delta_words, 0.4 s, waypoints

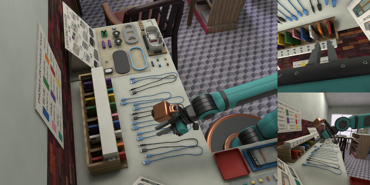R 63 935 481, -77 63 -13, 17 1 -98, 18. Camera 1964, -2 81 59, 100 3 0

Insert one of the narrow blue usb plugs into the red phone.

R left 20 down 122 near 37 tipnear 1 cw 1 tipleft 3
